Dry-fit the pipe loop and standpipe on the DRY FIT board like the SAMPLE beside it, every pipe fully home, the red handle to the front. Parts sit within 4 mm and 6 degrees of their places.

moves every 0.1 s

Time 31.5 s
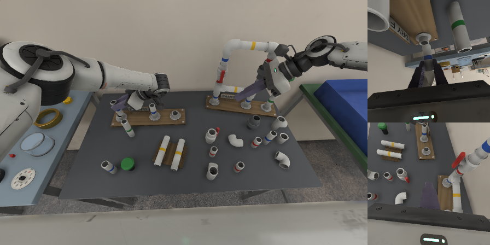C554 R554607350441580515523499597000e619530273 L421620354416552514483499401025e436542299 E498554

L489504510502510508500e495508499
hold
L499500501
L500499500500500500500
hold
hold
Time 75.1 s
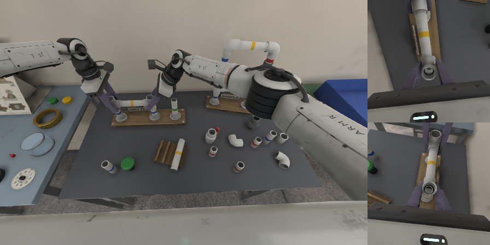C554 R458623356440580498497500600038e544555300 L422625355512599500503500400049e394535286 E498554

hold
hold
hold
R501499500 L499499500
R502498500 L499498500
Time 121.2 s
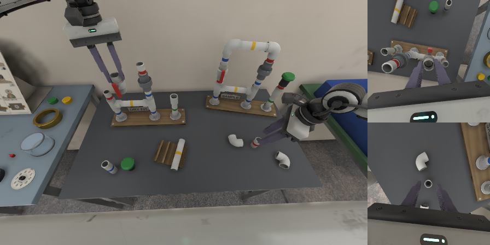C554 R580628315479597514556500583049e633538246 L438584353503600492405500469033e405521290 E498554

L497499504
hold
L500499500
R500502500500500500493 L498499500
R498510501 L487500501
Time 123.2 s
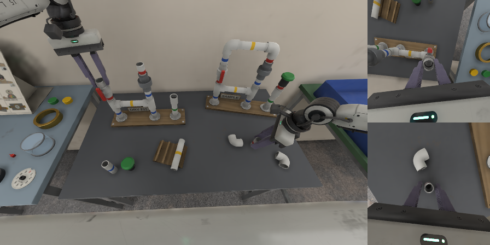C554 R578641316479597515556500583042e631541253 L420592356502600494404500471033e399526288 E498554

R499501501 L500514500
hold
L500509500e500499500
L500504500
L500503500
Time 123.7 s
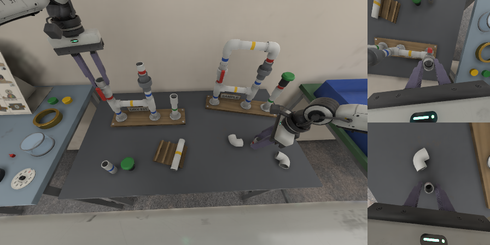C554 R578641316479597514556500583042e631540253 L420592356502600493404500471033e399525288 E498554

hold
hold
hold
R500500500500500500460 L500503500499500500511
hold
hold
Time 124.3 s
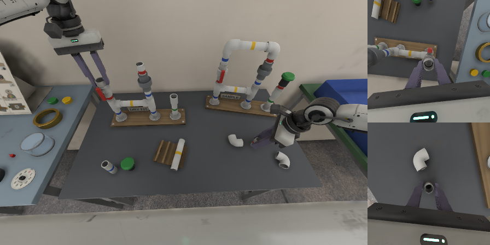C554 R578641316479597515556500583026e631540253 L420592356502600493404500471044e399525288 E498554

L500503499
hold
hold
hold
L500499501
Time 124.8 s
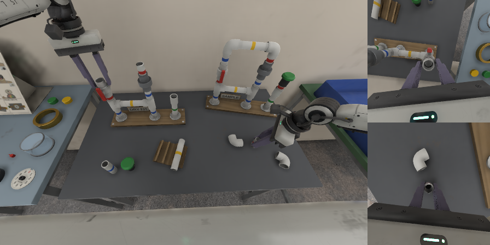C554 R578641316479597515556500583026e631540253 L420593355502600492404500471044e399525288 E498554

L500498501
L500498500
R500499500 L500497500
R499491501 L500487500
R495481502e502493500 L501477496
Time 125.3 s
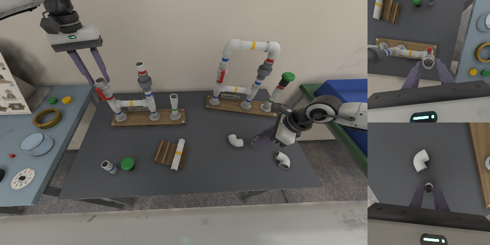C554 R577638316479597515556500583026e631540252 L420588355502600492404500471044e400524288 E498554

R484476507500501500500 L503481479499499499500
R472475512500502500500 L504492462497497499500
R463476516500502500500 L504507453496497499500
R459478518500502500500 L505519450496497498500
R457481518500502500500 L506525450496496498500
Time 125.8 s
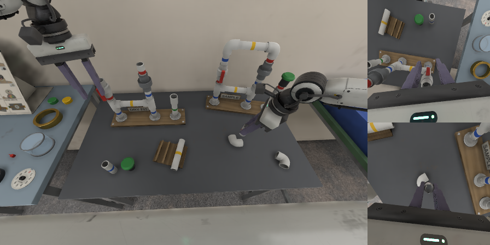C554 R560626324479597515559500581026e626536263 L422590333504599488406500466044e385523277 E498554

R456481519500503500500e475488536 L506528451496496498500
R456481520e472487535 L506530451495497498500
R457482519500502501500e469489533 L505530452495497498500
R457483519500503501500 L506530453496497498500
R457482519501503500500 L506531453496497498500e485510478
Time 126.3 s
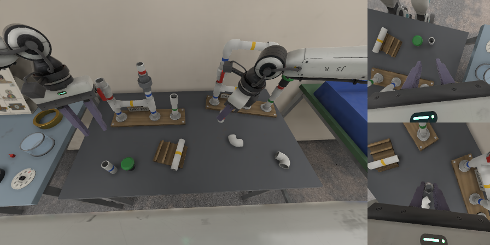C554 R535616335480597516563501578026e610530282 L425606307508598482408500460044e373530263 E498554

R456482519501502500500 L505532455496497498500
R456482519500502501500 L505532459496497498500
R457483519500503501500 L504531469496497499500
R457483519500503500500 L504527480497498499500
R457483519 L502517490
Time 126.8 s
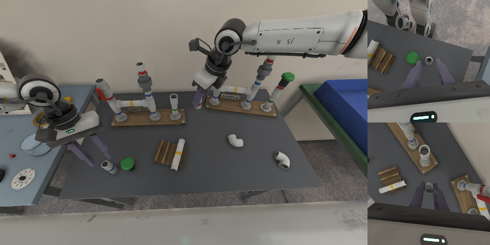C554 R511606346481597516567501575026e589526295 L427622290511597477410499456044e368536255 E498554

R459483518501502500500
R465485516
R472488513501502501500 L500499500
R484494507
hold
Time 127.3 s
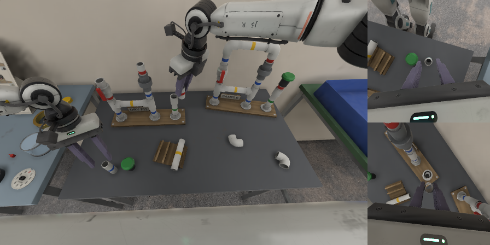C554 R497600352481597517569501573026e572525300 L427623290511597477410500456044e368536255 E498554

R501500500500500500500
R501500500
hold
R498500501 L500502500
R490502507 L501512499
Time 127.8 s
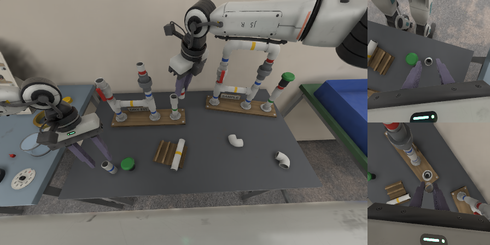C554 R496600353481597517569501573026e572525301 L427623290511597477410500456044e368537255 E498554

R480503512 L502524498
R479504512 L502531497
R484505510501500500500 L502531497
R492505505501500500500 L502524497e503505506
R498506502 L501517498
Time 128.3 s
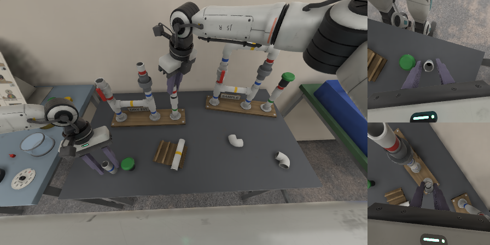C554 R488603358481597517569500573026e561528302 L428638288511597476410500456044e370541259 E498554

R500507500 L500508499
R500508500 L500503499
R500509500
R501512500
R501517500
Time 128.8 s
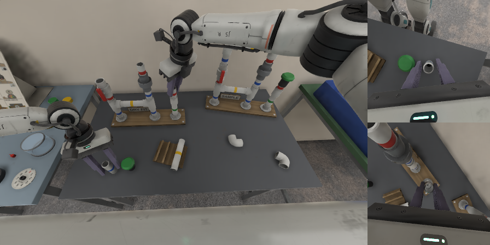C554 R488606358481596518569500573026e561530303 L428640288511597477410500456044e370542260 E498554

R501520500
R500521500
R501520500
R501516499
R501514499
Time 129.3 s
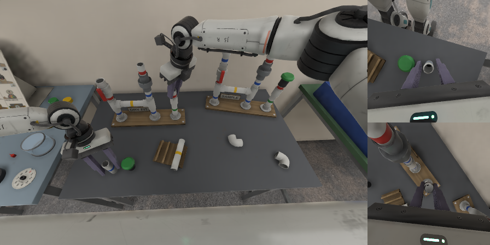C554 R488609359481596518569500573026e561532303 L428640288511597477410500456044e370542260 E498554

R501509499
R501505499
R501504499
R501503499
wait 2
R500503499500500499540 L500500501500500500460
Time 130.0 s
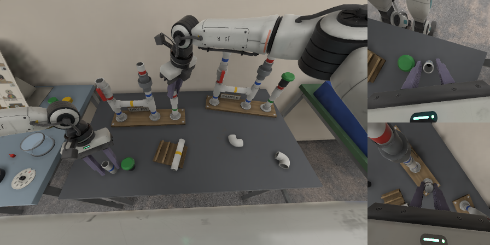C554 R488608358481597518569500573026e561532303 L428640288511597477410500456044e370542259 E498554

L500500500500500500460
L500500500500500500460
hold
L500500500500500500466
hold
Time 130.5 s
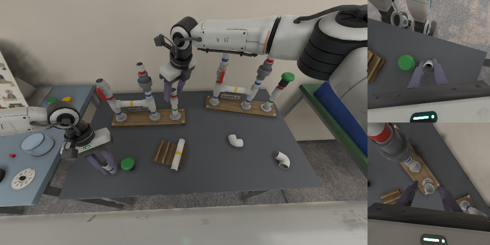C554 R488609358482597518569500573066e561532302 L428640288511597477410500456025e370542259 E498554

hold
R500499501
R500497501
hold
R500497500 L500498500
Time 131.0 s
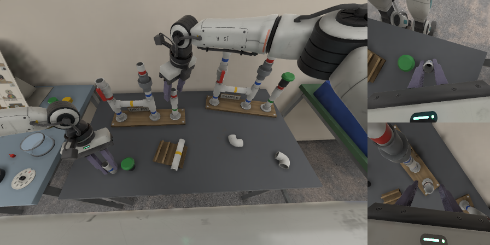C554 R488608358482597518569500573066e560531302 L428640288511597477410500456025e370542259 E498554

R502487499 L499490501500499500500
R502476496e505485498 L498479504500498500500
R494473484501497502500e511480496 L496468510500493500500
R485477471503495504500 L494461517500488500500
R478487462504494505500 L491458523500486500500
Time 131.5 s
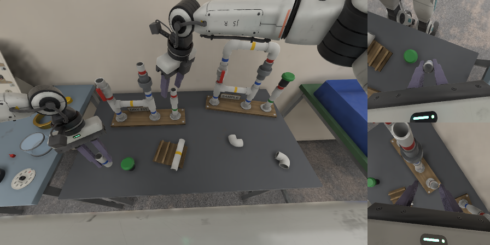C554 R485598351478596520566500575066e565523301 L427626292514597478415500447025e368537255 E498554

R473497457504492505500 L489457527499486500500
R471505454503492506500 L488457529499486500500
R471509454503492506500 L488458531500485500500e503486504
R472513455504492506500 L489460533500485501500e505486508
R473517456504492506500 L489462535500485501500e508486513
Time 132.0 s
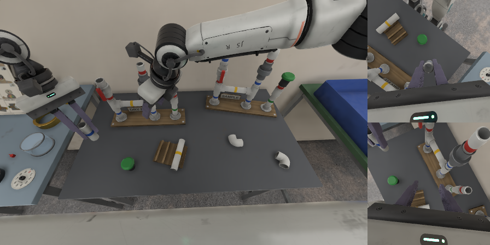C554 R471599329466591523555499583066e565521301 L421604307519597482432500427025e369531257 E498554

R474522457503493507500 L489465538500485500500e510485515
R475524458502493507500 L489467541500485500500e513487519
R475527459502492506500 L490469543500485501500
R476529461503492506500 L491472545501485501500
R477530463503492507500 L492474546501485500500
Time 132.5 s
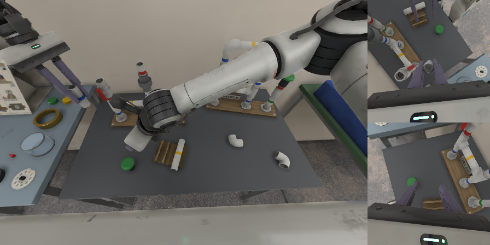C554 R455614304451584522541500591066e557530302 L415584332524596488458499409025e377524268 E498554

R478531466502493507500 L492477545501486500500
R481530475502494506500e487535499 L493482540500488501500
R485527486502496504500e489526498 L495486532500490501500
R492516494501498502500e493515498 L497493518501494501500
Re500504500 L498498506
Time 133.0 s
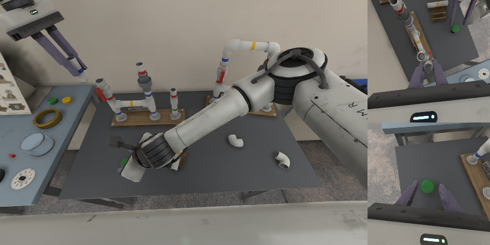C554 R446629292442579520533500595066e550546302 L412575350526596493477499403025e391520281 E498554

hold
hold
hold
hold
R495514502 L511502505
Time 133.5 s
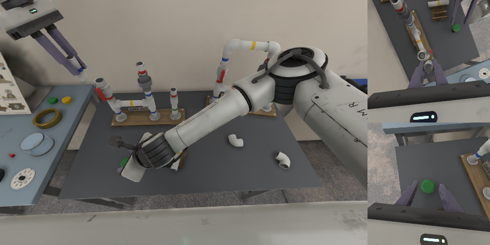C554 R446629292442579520533500595066e550546302 L413574351525597493477499403025e391520281 E498554

R491527503 L522503510
R491527503 L523504511
R494520502 L517505508501500500500
R496511501 L509505503
L502506501
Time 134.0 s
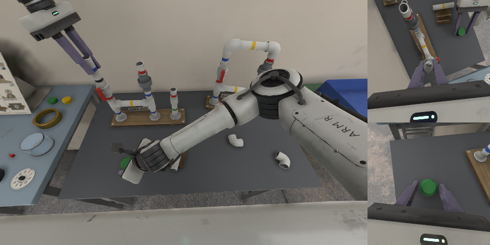C554 R442640293442579520533500595066e547555300 L422577355525597494477500403025e396521285 E498554

L500507500
L500508500e498500499
L500509500
L500511500
L499513500
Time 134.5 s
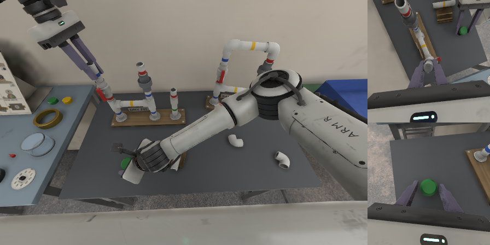C554 R442640293442579520533500595066e546555300 L422583355525597494477500403025e395523284 E498554

L499513500
L500511500
L500513500
L500514500
L499513500
L499508500
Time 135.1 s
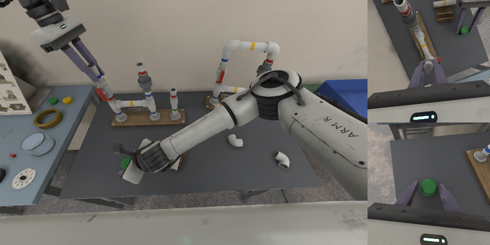C554 R442640294442579520533500595066e546555301 L421584355525597495477501403025e394524285 E498554

L499504500
L500503500
hold
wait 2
R500500500500500500460 L500502500500500500516
R500500500500500500460
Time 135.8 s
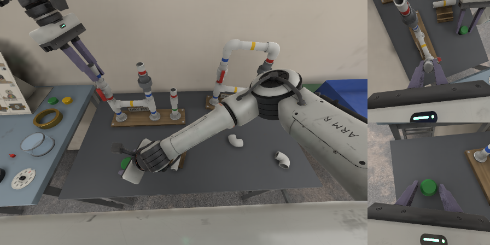C554 R442640293442579520533500595066e546555300 L422583355525597495477500403025e394524284 E498554

R500501500499500500460
hold
R500500501500500500500 L500502500
R500500500500500500460
R500500500500500500490
R500500500500500500490
R500500500500500500490
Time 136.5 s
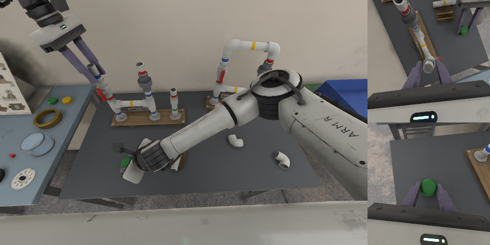C554 R442640293442579520533500595048e547555300 L422584355525597494477500403041e394524284 E498554

L500498500
hold
hold
R501494500 L499494500
R501485501e501486503 L498483501
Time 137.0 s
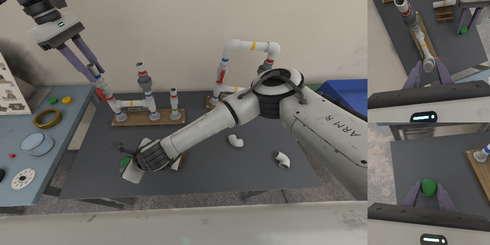C554 R443638293442579520533500595048e547555300 L421581355525597494477500403041e394523284 E498554

R507477507e507478505 L496472500500499500500
R515471515500501500500e517473506 L492465498500498500500
R523470523500503500500e527470506 L481469493500495500500
R527470527500503500500e529469504 L468481485499491500500
R529471529500503500500e534468501 L459492479499488500500
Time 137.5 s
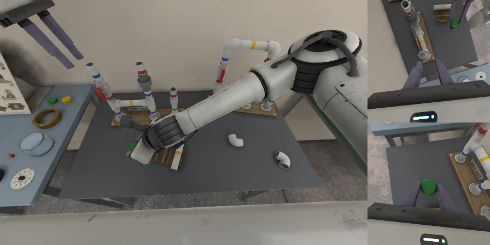C554 R454622304443579522536500593048e558540303 L410567350526597497488500401041e392517280 E498554

R531473530 L457497477500488500500
R532475531500503500500 L458501476500488500500
R532474531500503500500 L458502476500488500500
R532474531500503499500e527469490 L458502476500488500500
R531474531500503499500e526469488 L457503476499488500500
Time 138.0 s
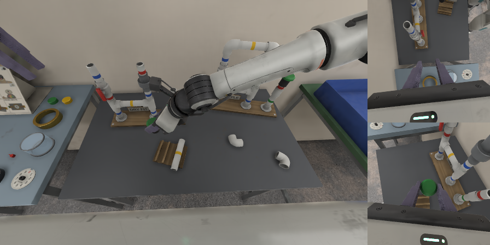C554 R470609319444579524540500591048e576523299 L389567339526596503509501400041e375519264 E498554

R531474531500503500500e525476487 L457503477499488500500
R532475531500503500500 L458503477499488500500
R532475531500503500500 L458503477500488501500e487503476
R531475530500503499500 L459503477500488501500
R528477527 L463502479500489500500
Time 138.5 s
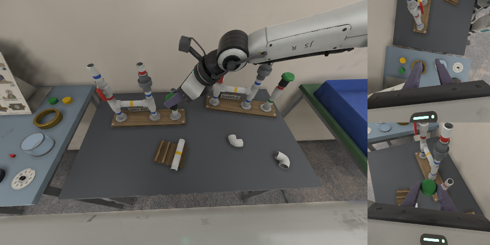C554 R488595336445579528546500589048e590515292 L365569326525597508532500405041e367523250 E498554

R523481523500502500500 L469502483500491500500
R516488515 L479501489500495501500
R507495506 L491501495499498501500
R501499502
hold
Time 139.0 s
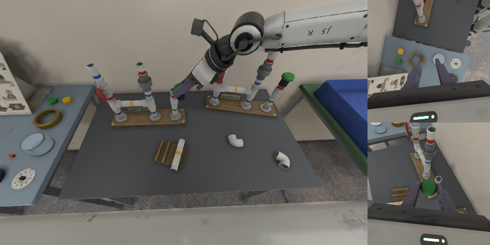C554 R495589343446579528547501588048e595516290 L356570321524597510541500409041e366524246 E498554

L500500500500500500500
R497500506
R491501518501500500500
R486502526
R484504529
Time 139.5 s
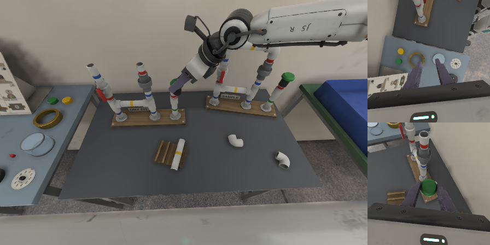C554 R491589350446579529547500588048e590518293 L356570321524597510541500409041e366524246 E498554

R487504525
R491503518
R495502510
R498504504501500500500
R500506501
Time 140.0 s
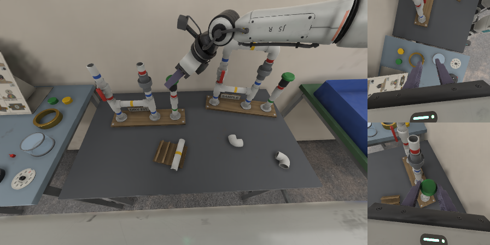C554 R487592358446579529547499588048e584523297 L356570321524597510541500409041e366524246 E498554

R500508500
R500509500
R500510500
R500511500
R500513500
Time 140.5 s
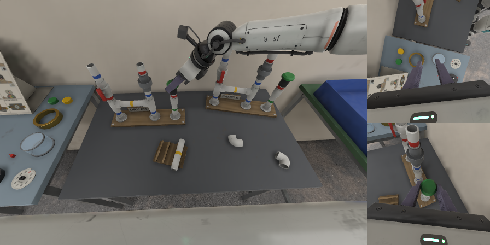C554 R487598358446579529547499588048e583525297 L356570321524597510541500409041e366524246 E498554

R500512500
R501512499
R502514499
hold
R502511499
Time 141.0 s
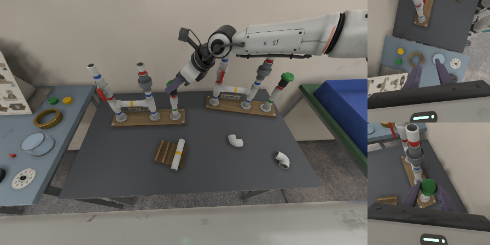C554 R486598359444577530547499588048e584526298 L356570321524597511541500409041e366524247 E498554

R502505499
R502503499
R501502499
hold
hold
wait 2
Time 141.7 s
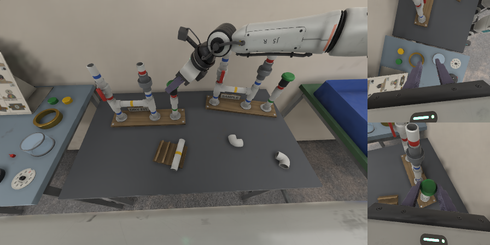C554 R487598358446578530547499588048e584526298 L356570321524597510541500409041e366524246 E498554

Re502510501
Re506522501
Re506526501
Re505524500
Re503523500
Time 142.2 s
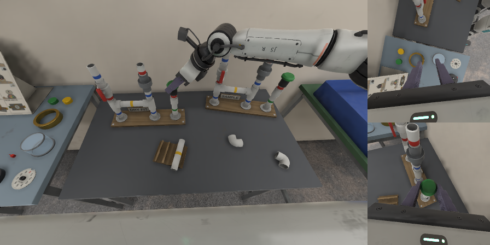C554 R487598358446578530547499588048e586535298 L356570321524597510541500409041e366524246 E498554

Re501518500 Le500501501
R501502500
hold
hold
R501502500500500499516
hold
